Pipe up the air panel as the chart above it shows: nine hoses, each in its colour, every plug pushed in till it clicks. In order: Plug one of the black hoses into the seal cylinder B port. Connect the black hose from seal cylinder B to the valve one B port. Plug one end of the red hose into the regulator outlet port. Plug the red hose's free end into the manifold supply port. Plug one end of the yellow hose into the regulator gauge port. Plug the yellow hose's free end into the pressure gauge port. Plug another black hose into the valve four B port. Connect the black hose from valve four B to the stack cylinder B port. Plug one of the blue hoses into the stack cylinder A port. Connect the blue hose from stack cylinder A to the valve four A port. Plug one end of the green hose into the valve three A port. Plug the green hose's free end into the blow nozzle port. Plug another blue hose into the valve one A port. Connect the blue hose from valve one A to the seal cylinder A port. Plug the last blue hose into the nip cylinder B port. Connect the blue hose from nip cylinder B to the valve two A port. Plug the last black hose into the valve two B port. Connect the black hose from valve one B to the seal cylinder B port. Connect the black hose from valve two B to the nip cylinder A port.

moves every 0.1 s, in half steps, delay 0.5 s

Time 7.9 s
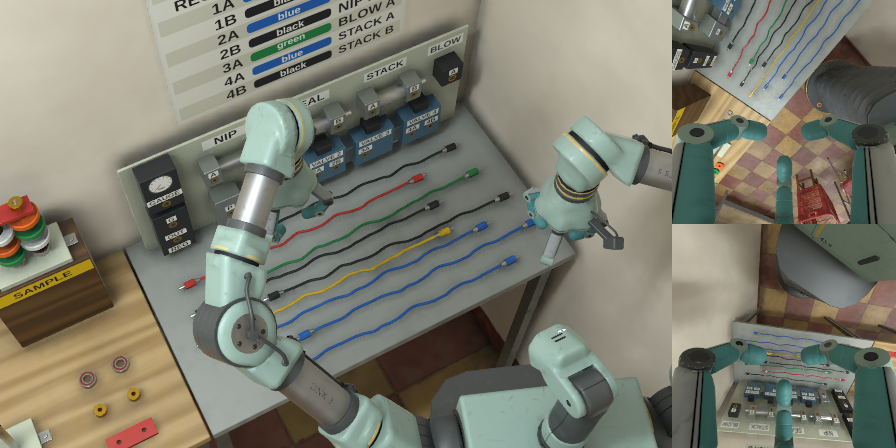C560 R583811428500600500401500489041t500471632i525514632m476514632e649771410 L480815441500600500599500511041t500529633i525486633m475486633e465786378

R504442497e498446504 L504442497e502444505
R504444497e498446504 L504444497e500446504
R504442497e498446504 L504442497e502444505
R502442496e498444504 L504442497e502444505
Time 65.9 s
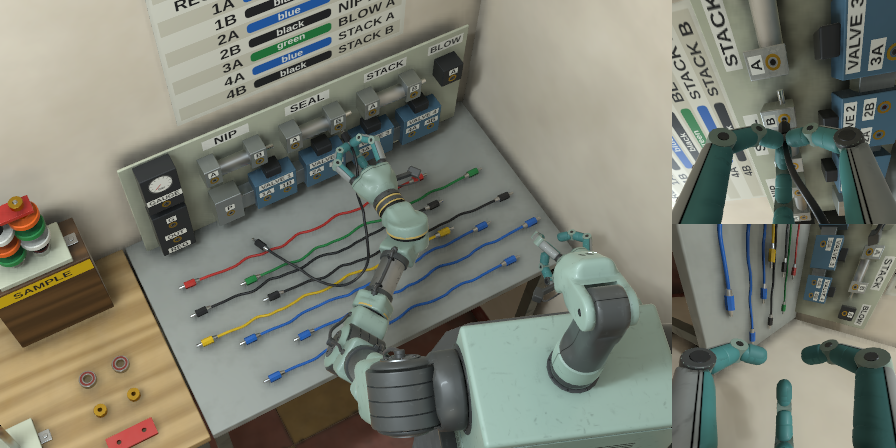C560 R604905479465542584517415550041t500471632i525515633m476514632e656894369 L505886527453500588530594516005t500511633i508495632m491494634e507883409

hold
hold
hold
hold
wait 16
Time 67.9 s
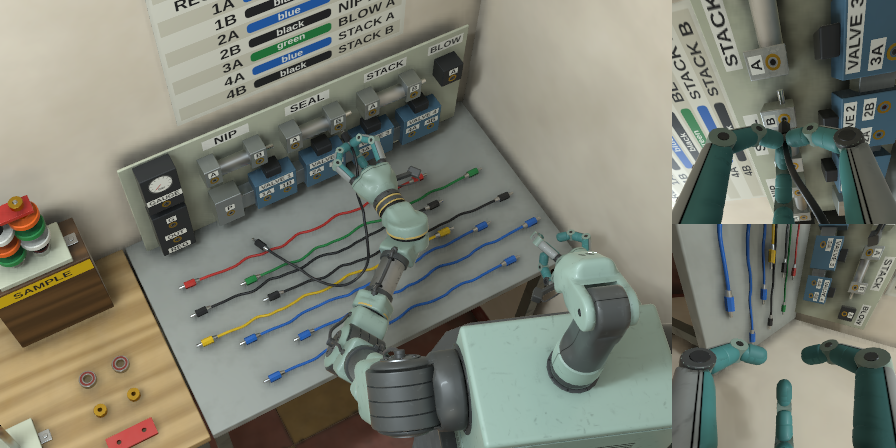C560 R603905479465542584517415550041t500471632i525515633m476514632e655894369 L505886527453500588530594516005t500511633i508495632m491494634e507883409

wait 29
L498496500500498500500
L496496503500496500500
L493496507502494500500
L493496507502494500500
L493496507
L493496507
L493496509
L493498509
L495496507
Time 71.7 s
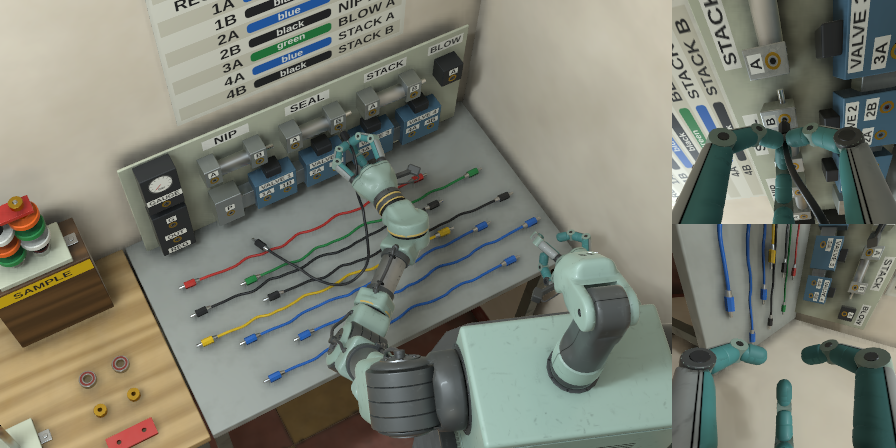C560 R603905479465542584517415550041t500471632i525515633m476514632e655894369 L505886528452500587530594517005t500511633i508495632m491494634e508883410

L493496507t500486489i482511485m519511483
Lt500484488i481512483m520512481
Lt500483486i479513480m522513478
L498498498
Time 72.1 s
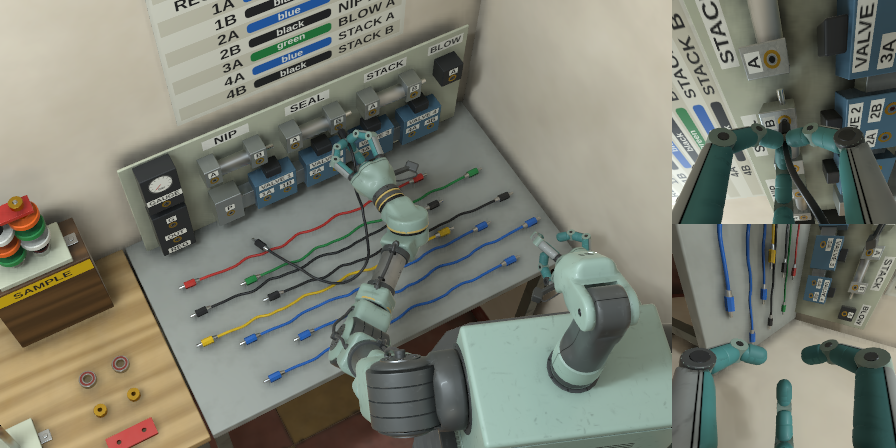C560 R604905479465542584517415550041t500471632i525515633m476514632e655894369 L504886529450499587529594517005t500511633i508495632m491494634e509882412

hold
hold
hold
hold
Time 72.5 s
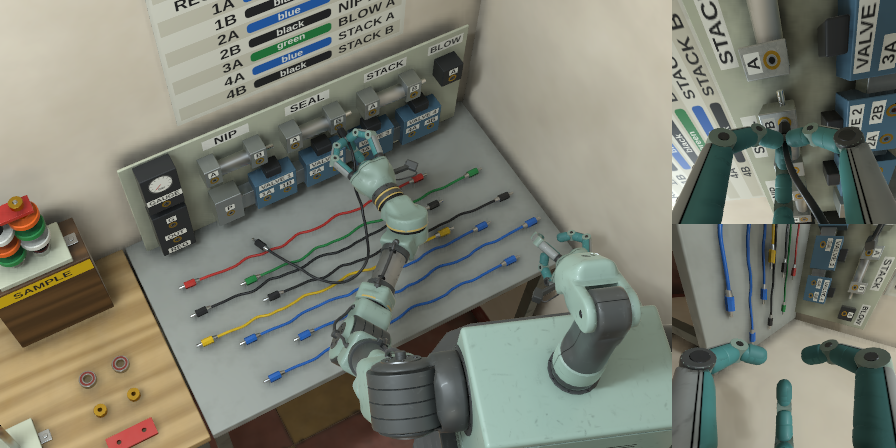C560 R604905479465542584517415550041t500471632i525515633m476514632e655894369 L504886530450499587530594517005t500511633i508495632m491494634e509881413

hold
L501496494t500484487i481512482m520512480
L501496490t500482486i479513480m522513478
L504494486
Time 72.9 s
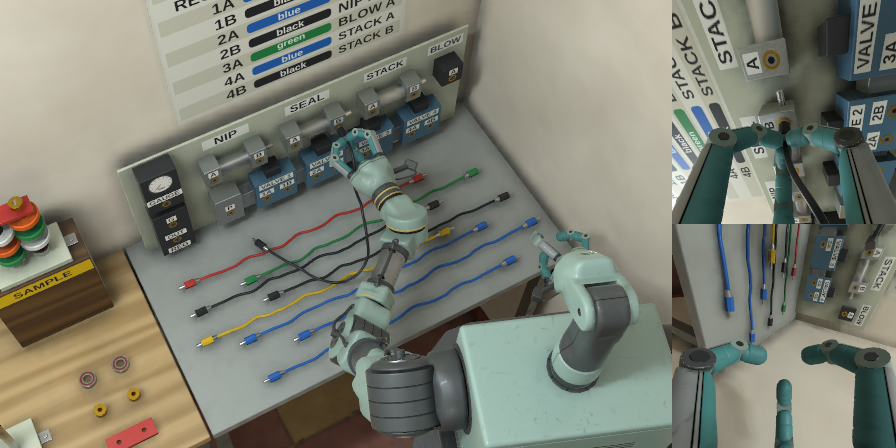C560 R603905480465542584517415550041t500471632i525515633m476514632e655894369 L503886530450499587529594517005t500511633i508495632m491494634e509881413

L506494483
L506494483
L504494486t500483487i480512482m521513480
Lt500487490i484510486m517511485
hold
L500498498t500486490
hold
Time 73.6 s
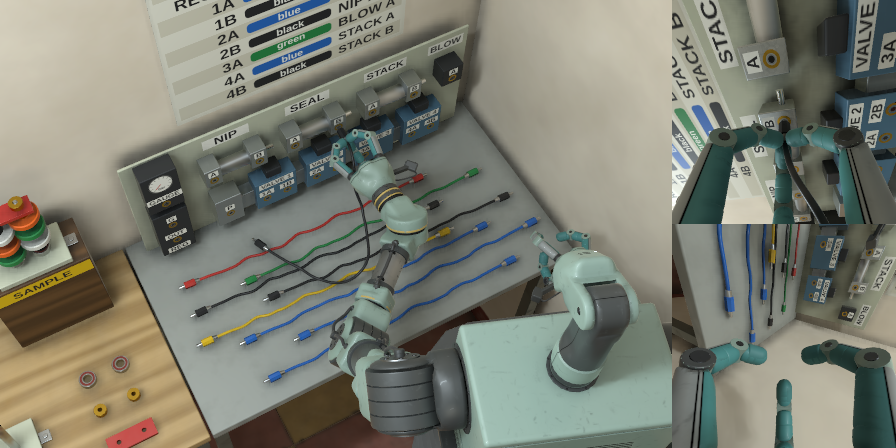C560 R603905479465542584517415550041t500471632i525515633m476514632e655894368 L504886529450500587530594517005t500511634i508495633m491494634e509882411

hold
hold
hold
L498496500
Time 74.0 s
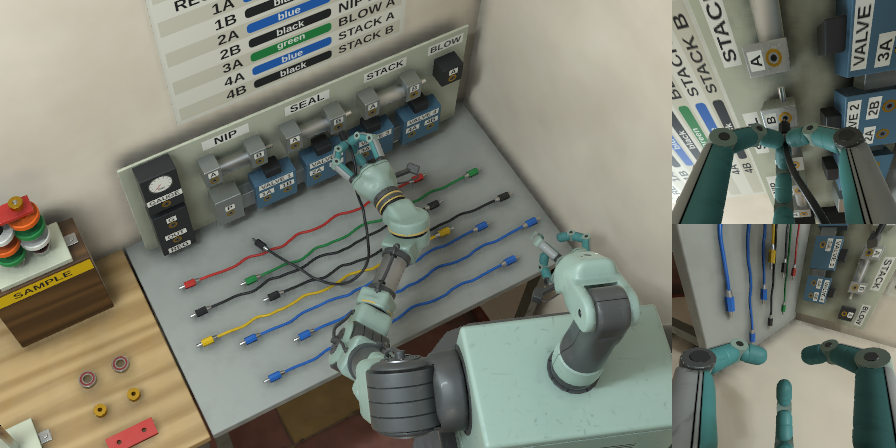C560 R604905479465542584517415550041t500471632i525515633m476514632e655894369 L504886528450499587530594518005t500511634i508495633m491494634e509883410

L498496504
L495496507
L497498508
L497498506500500502500
Lt500486489i483510485m518511483
Lt500484488i481512483m520512481
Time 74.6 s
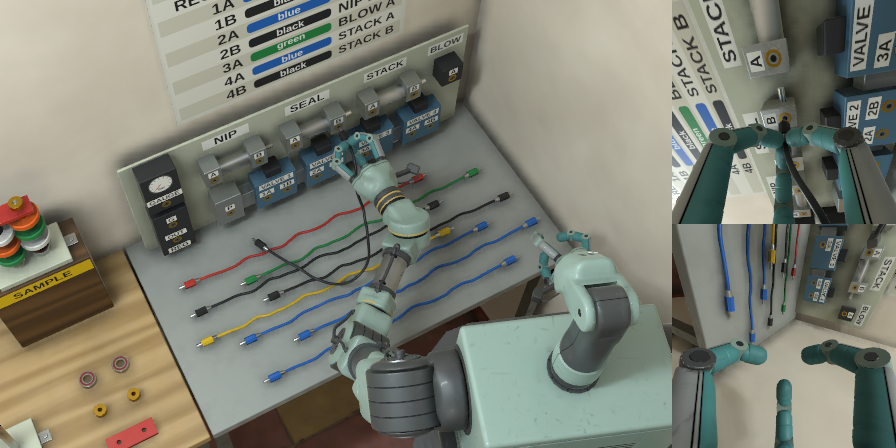C560 R604905479465542584517415550041t500471632i525515633m476514632e655894369 L504886528450499587530594518005t500511634i508495633m491494634e509883410

Lt500483486i479513480m522513478
Lt500482485i479513479m523514477
hold
L496496501
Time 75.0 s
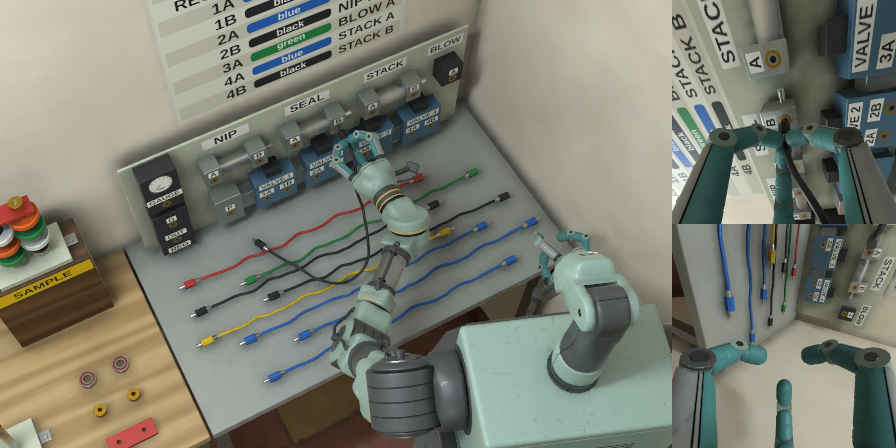C560 R604905479465542584517415550041t500471632i525515633m476514632e655894369 L504886529450499587529594518005t500511634i508495633m491494634e509882411

L496496503
L496496501
L496496499
L498496498t500483487i480512482m521513480
L498496500t500482485i479513479m523513477
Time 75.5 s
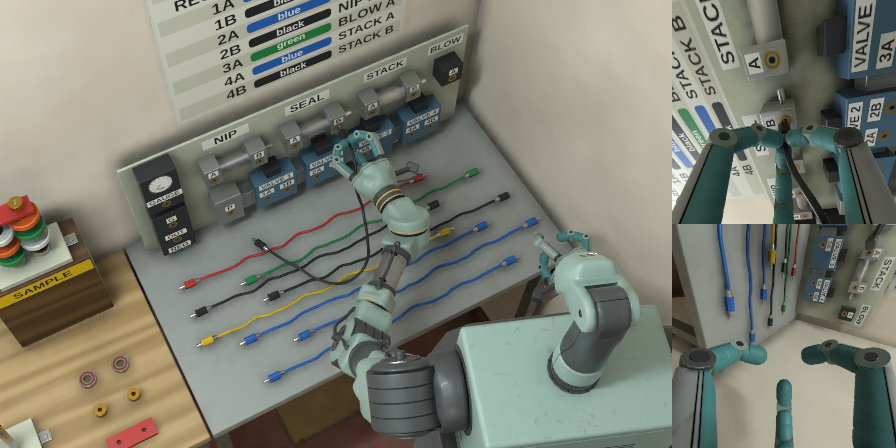C560 R604905479465542584517415550041t500471632i525515633m476514632e655894369 L504886529450499587529594517005t500511634i508495633m491494634e509882412

L498496502
L498496504
L496496503
L496496503
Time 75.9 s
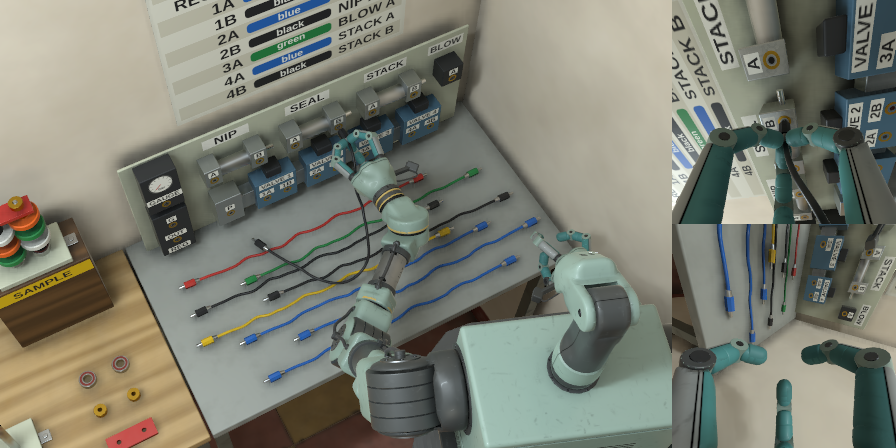C560 R604905479465542584517415550041t500471632i525515633m476514632e655894369 L504886529450499587529594517005t500511634i508495633m491494634e509882412

L495496505
hold
L495496505500500498500
L493496505
L493496505498500498500
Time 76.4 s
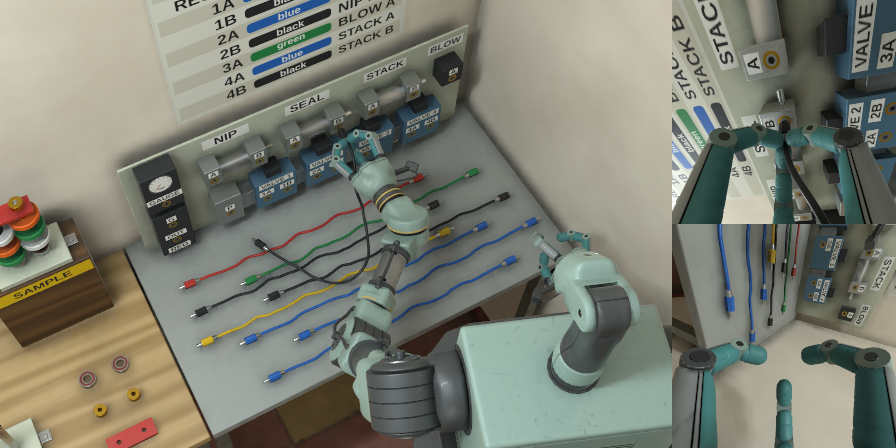C560 R604905479465542584517415550041t500471632i525515633m476514632e655894369 L504886529450499587529594517005t500511634i508495633m491494634e509882412

L493496507
L493496507
hold
L493496505
hold
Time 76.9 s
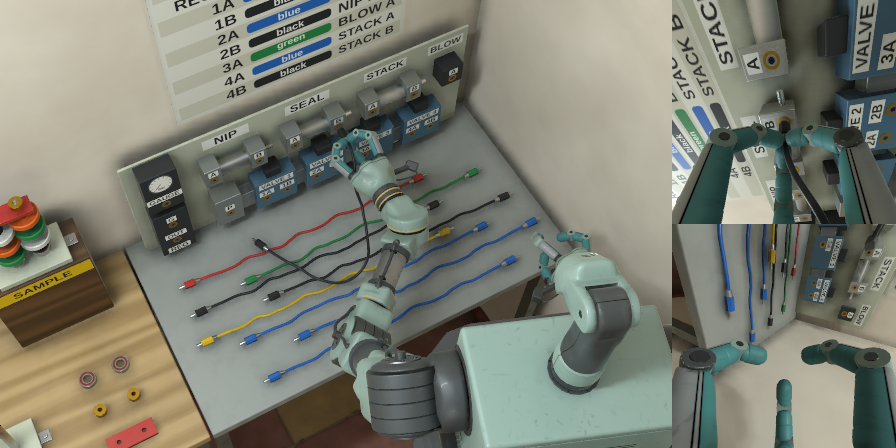C560 R604905479465542584517415550041t500471632i525515633m476514632e655894369 L504886530450500587529594517005t500511634i508495633m491494634e509882412

L493496507498500500500
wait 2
L491496505
L498498500
hold
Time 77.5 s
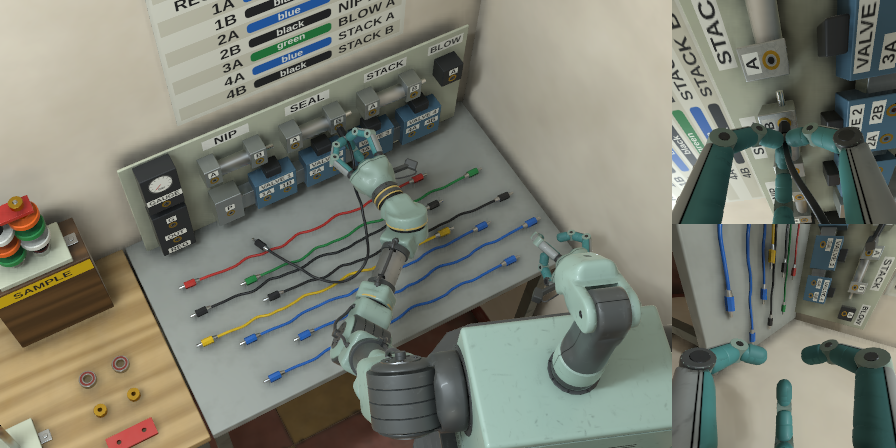C560 R604905479465542584517415550041t500471632i525515633m476514632e655894369 L503886530450501587530594516005t500511634i508495633m491494634e509881413

hold
hold
hold
L496498503
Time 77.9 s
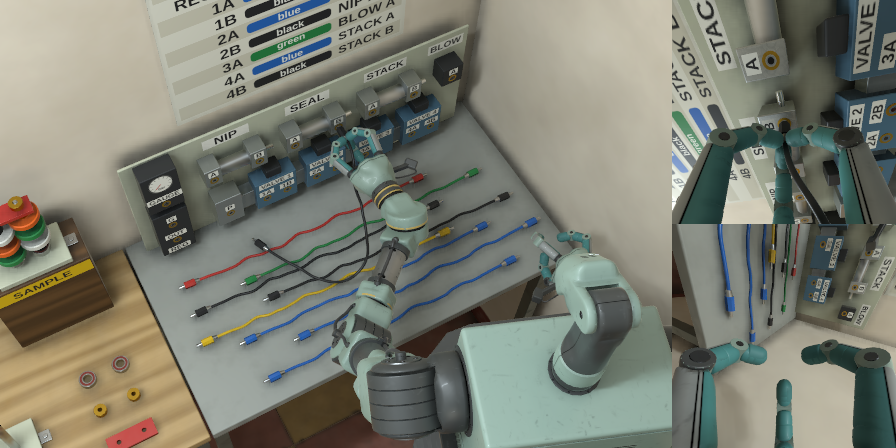C560 R604905479465542584517415550041t500471632i525515633m476514632e655894369 L503886531450502587530594515005t500511634i508495633m491494634e510881413

L493496507
L488496513502500500500
L485494520
L481494526
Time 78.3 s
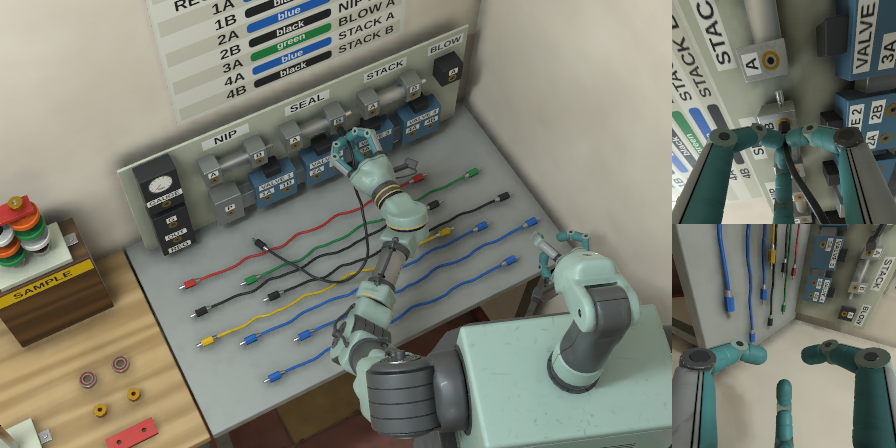C560 R603905479465542584517415550041t500471632i525515633m476514632e655894369 L503886530450501587530594516005t500511634i508495633m491494634e510881413

L476492529502500500500
L474492531
L478492527504500501500
hold
hold
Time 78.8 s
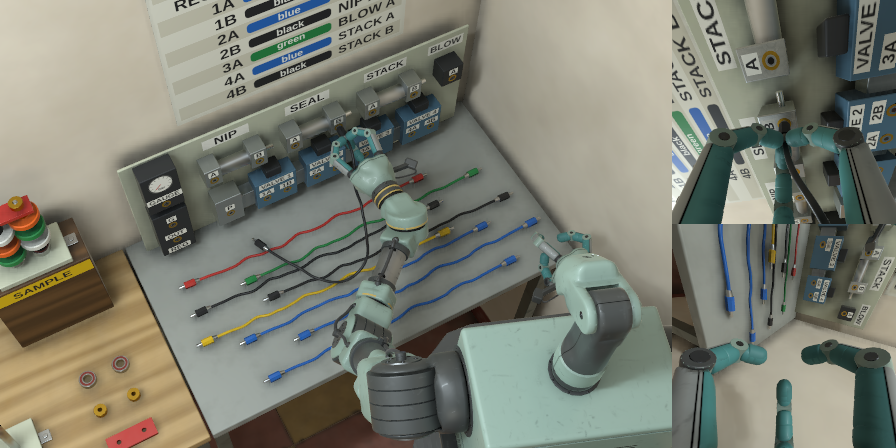C560 R604904479465542584517415550041t500471632i525515633m476514632e655894369 L503886531450501587530594516005t500511634i508495633m491494634e510881414

hold
hold
L489494511
L497498496
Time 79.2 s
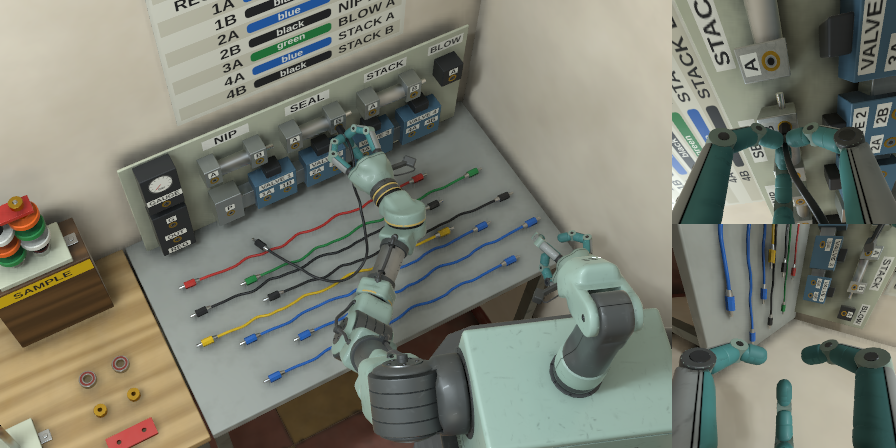C560 R604904479465542584517415549041t500471632i525515633m476514632e655894369 L503886532450501587530594516005t500512633i508495632m491494633e510880415

L499498494
L499498494t500483488i479514481m521514479
L499498494t500490492i487509488m513509486
Lt500506498i504500497m497500496
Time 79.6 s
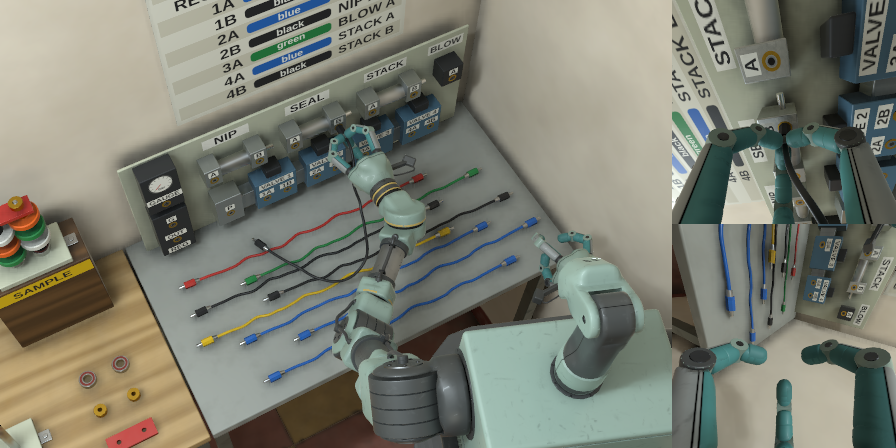C560 R604904479465542584517415549041t500471632i525515633m476514632e655894369 L503886533451500587530594517005t500511632i508494632m492494633e510879416

Lt500516501i516493500m485493499
Lt500518501i518491501m483491500
Lt500514502i516491503m484491502
Li507496502m493496501
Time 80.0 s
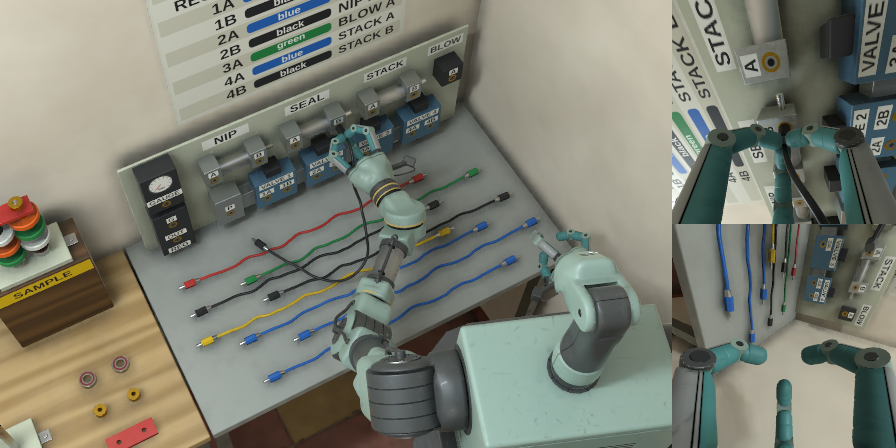C560 R603905480465542584517415550041t500471632i525515633m476514632e655894369 L503886532451500587530594517005t500511632i508494632m492494633e510881414

Lt500501500
hold
Li499500500
hold
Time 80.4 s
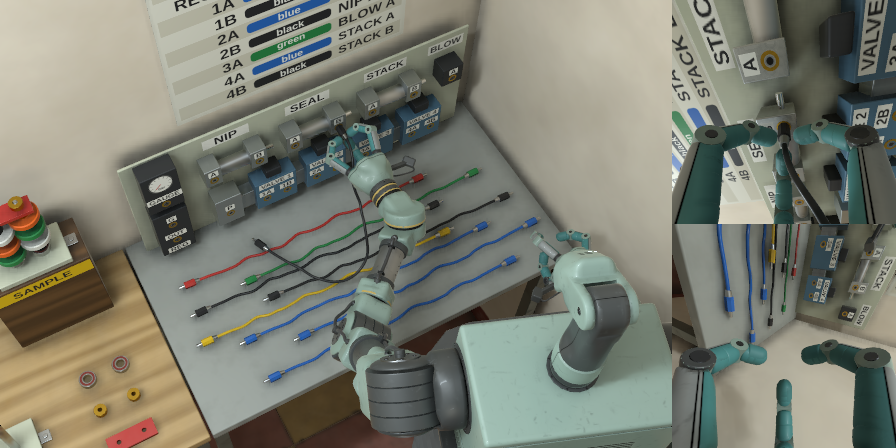C560 R603905480465542584517415550041t500471632i525515633m476514632e655894369 L502886532450500587530594518020t500520632i515492630m485491631e510881414

hold
hold
hold
L501496496
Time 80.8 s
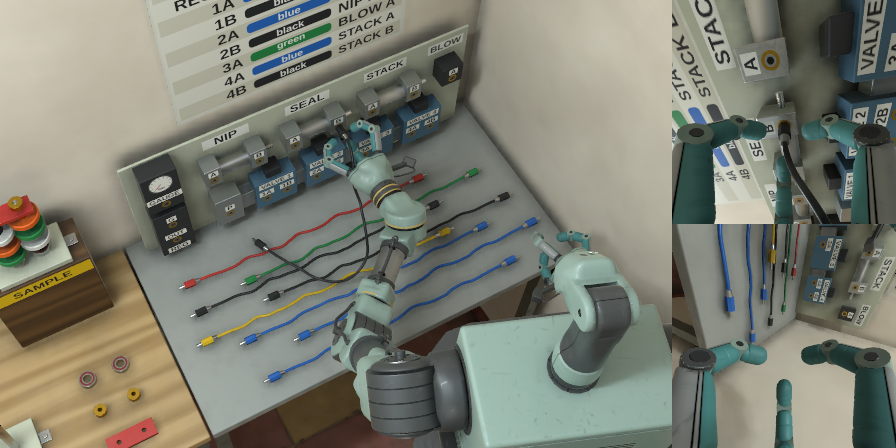C560 R604905479465542584517415550041t500471632i525515633m476514632e655894369 L503886532450499587530594518042t500529633i525486633m475485633e510881414

L501496492
L504496488
L509496477
L514494466
L525490447
L531484431498502500500e494530449
L535476416496508499500
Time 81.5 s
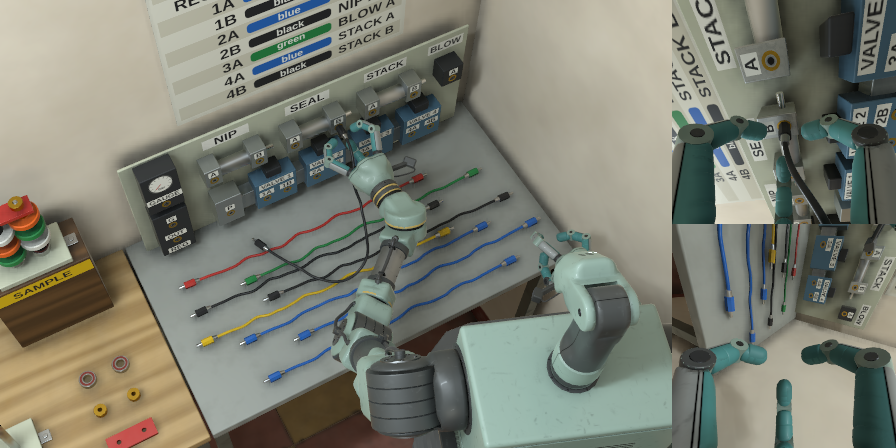C560 R604905479465542584517415550041t500471632i525515633m476514632e655894369 L503886532450499587530594518042t500529633i525485633m475485633e510881414

L534468408492514497500
L533460401490520497500
L529454399488524496500e452522421
L527450399486528496500e443514426
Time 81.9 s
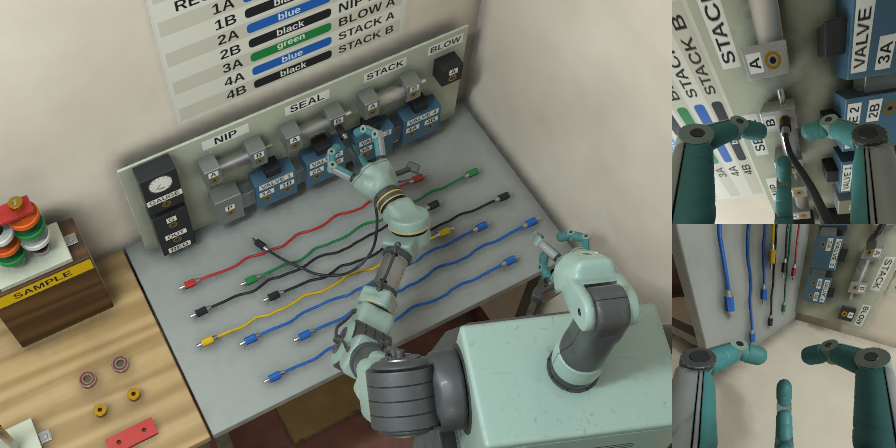C560 R603905479465542584517415550041t500471632i525515633m476514632e655894369 L505886527450500587530594518042t500529633i525485633m475485633e510883410

L525450400486528496500e438506434
L524454408487528494500
L520460420488524496500
L516468438490520497500
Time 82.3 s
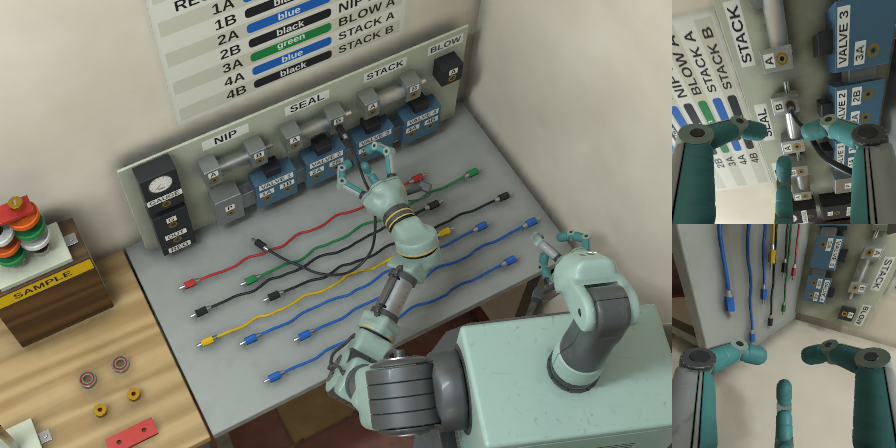C560 R604905479465542584517415550041t500471632i525515633m476514632e655894369 L511882514456503590532594512042t500529633i525485633m475485633e507889398

L512476455494514497500
hold
L502492488
hold
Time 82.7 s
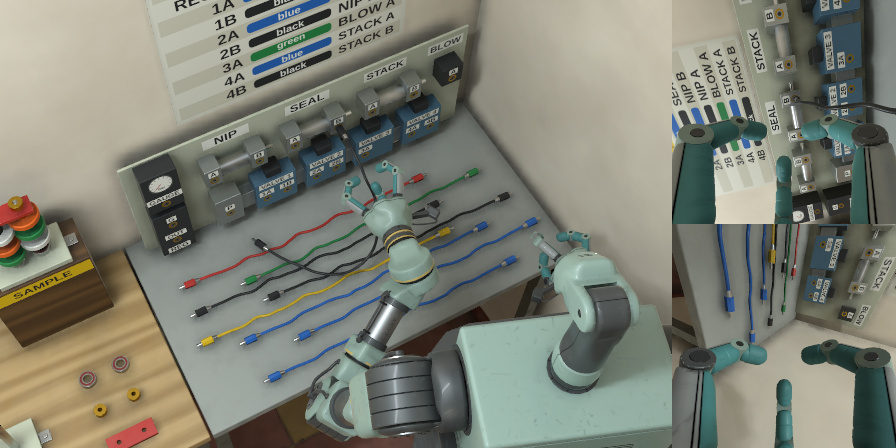C560 R603905479465542584517415550041t500471632i525515633m476514632e655894369 L515875498470511595535594500042t500529633i525485633m475485633e498891386

hold
hold
hold
hold
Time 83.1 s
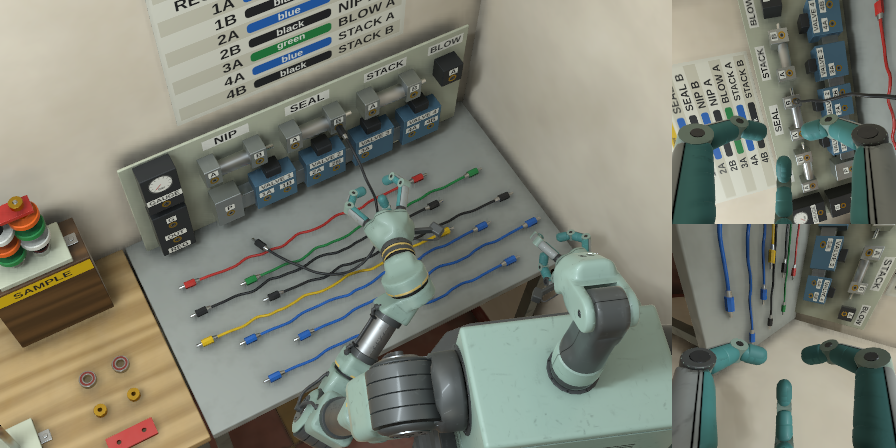C560 R603905479465542584517415550041t500471632i525515633m476514632e655894369 L518871490479516596536593492042t500529633i525485633m475485633e493891381

B502503504
B507511514
B514524529
B521538544
B527548556
B530555564
B531558568
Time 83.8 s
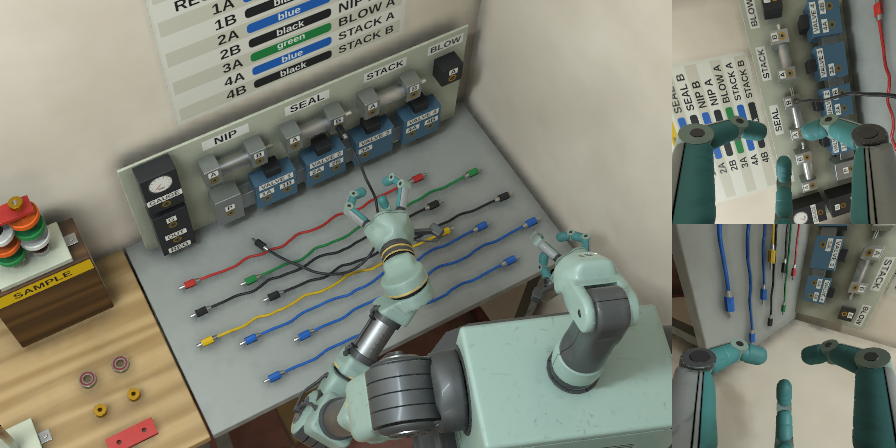C560 R603905479465542584517415550041t500471632i525515633m476514632e655894369 L517870489479516596536593492042t500529633i525485633m475485633e493891381

B530557567
B528550560
B523541550
B517530537
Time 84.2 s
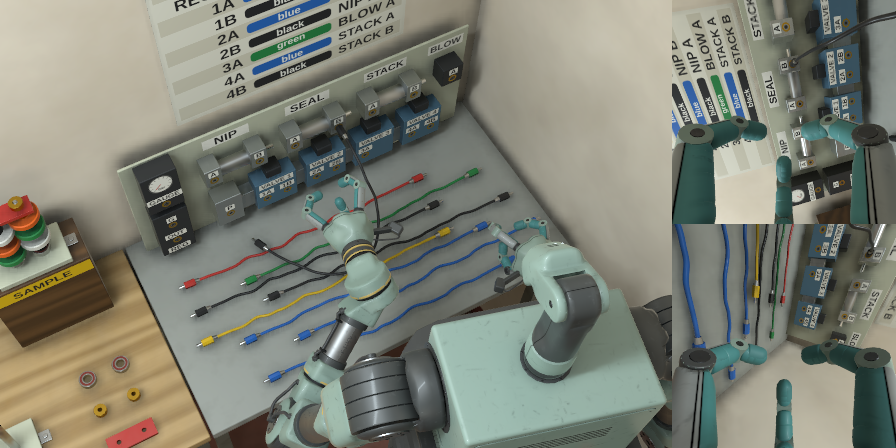C560 R577905487456542580511415551041t500471632i525515633m476514632e639894383 L491870488469516594537593496042t500529633i525485633m475485633e476891377

L513494500499500502500 B510518522
hold
hold
hold
